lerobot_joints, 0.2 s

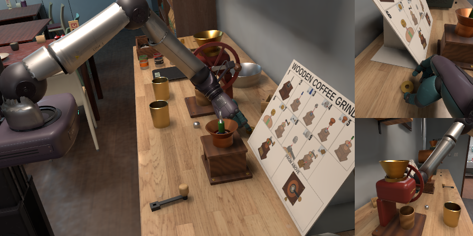R joints -19 69 9 71 105 -60 1, 687 113 945, 58 -4 -81, -7 -100 0, 28, tips 15 17 124, 15 76 126, 7 44 74, -10 40 66, -21 39 60. Torso joints 834. Base. Camera 388 -912 1555, 6 88 -47, 98 -13 -12
{"j1.pos": -19.4, "j2.pos": 69.5, "j3.pos": 9.5, "j4.pos": 70.9, "j5.pos": 105.0, "j6.pos": -60.0, "j7.pos": 1.4, "grip.pos": 29, "thumb_x.pos": 14.9, "thumb_y.pos": 17.4, "thumb_z.pos": 124.5, "index_x.pos": 15.0, "index_y.pos": 76.3, "index_z.pos": 125.7, "middle_x.pos": 6.6, "middle_y.pos": 43.8, "middle_z.pos": 74.3, "ring_x.pos": -9.8, "ring_y.pos": 40.3, "ring_z.pos": 66.1, "little_x.pos": -21.4, "little_y.pos": 38.8, "little_z.pos": 59.7, "t1.pos": 833.9, "forward.pos": 0.0, "left.pos": 0.0, "turn_left.pos": 0.0}

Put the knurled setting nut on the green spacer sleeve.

{"j1.pos": -19.5, "j2.pos": 73.4, "j3.pos": 9.4, "j4.pos": 66.2, "j5.pos": 105.0, "j6.pos": -60.2, "j7.pos": 1.0, "grip.pos": 29, "thumb_x.pos": 15.1, "thumb_y.pos": 16.8, "thumb_z.pos": 124.5, "index_x.pos": 15.0, "index_y.pos": 76.4, "index_z.pos": 125.7, "middle_x.pos": 6.6, "middle_y.pos": 43.8, "middle_z.pos": 74.4, "ring_x.pos": -9.8, "ring_y.pos": 40.5, "ring_z.pos": 66.1, "little_x.pos": -20.6, "little_y.pos": 38.8, "little_z.pos": 59.1, "t1.pos": 834.0, "forward.pos": 0.0, "left.pos": 0.0, "turn_left.pos": 0.0}
